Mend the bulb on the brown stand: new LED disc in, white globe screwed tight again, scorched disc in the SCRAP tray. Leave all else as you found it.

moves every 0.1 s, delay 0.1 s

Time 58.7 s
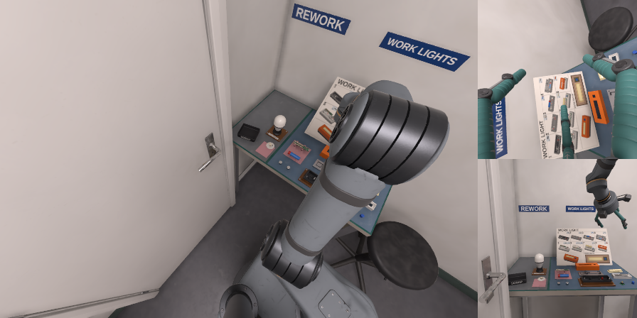C559 R629609332584554506479542412128e542538283

hold
B501500503
B502500512
B504500524
B507500535
B509500546
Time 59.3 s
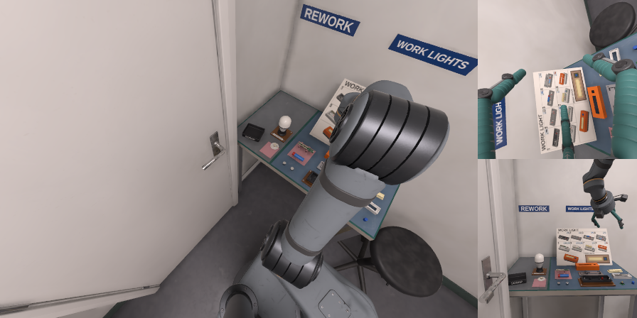C559 R629609331584554506479542412128e543538283

B511499556
B512499563
B513498569
B514497574
B515497577
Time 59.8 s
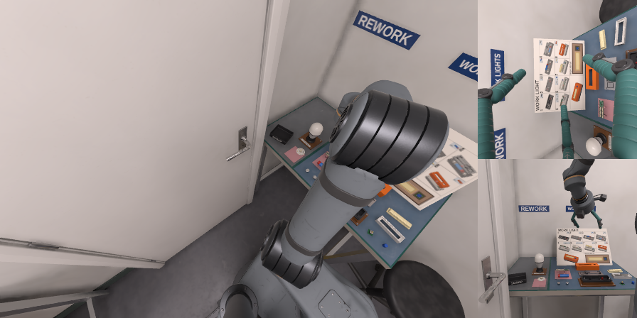C559 R629609332584554506479542412128e542538283

B515495577
B514494575
B514494573
B512494568
B510494561
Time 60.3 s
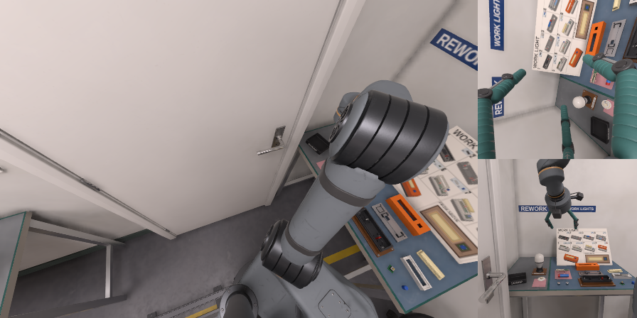C559 R629609331584554506479542412128e542538283

B508495554
B504497544
B500499533
B499501521
B500501510
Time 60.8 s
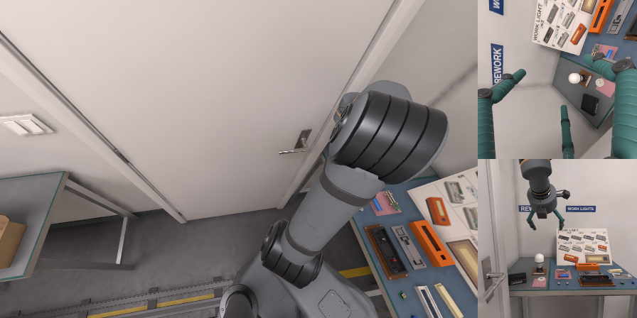C559 R629609332584554506479542412128e543538283

hold
hold
hold
hold
hold
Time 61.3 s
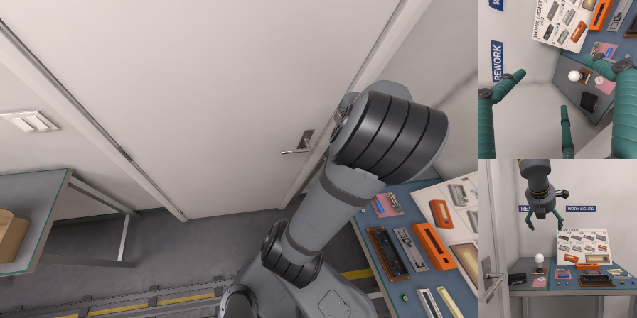C559 R629609331584554506479542412128e542538283

hold
hold
R501501500503502501462
R502501501507504502500
R504503502513506503500
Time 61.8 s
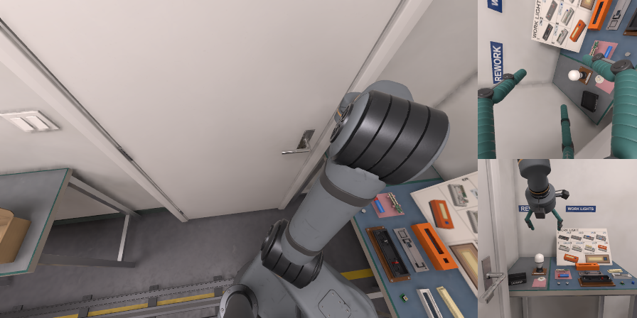C559 R630609332583555506476546414120e543538283

R505504503518509505500
R506505504524513507500
R508506505530516509500
R509509506535520512500
R511509507539524515500
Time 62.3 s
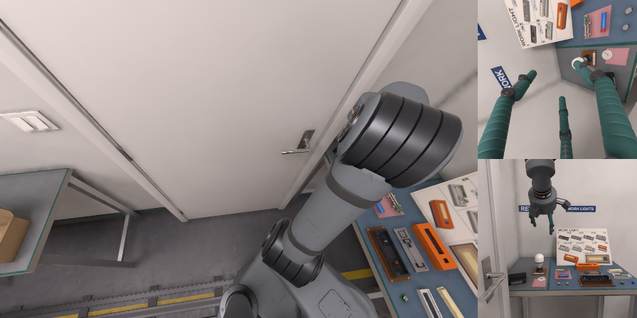C559 R633612334578561513453571448090e545538282

R512509508541527517500
R512510508542528518500
R512510507541530520500
R512510507540531522500
R513509509538531523500
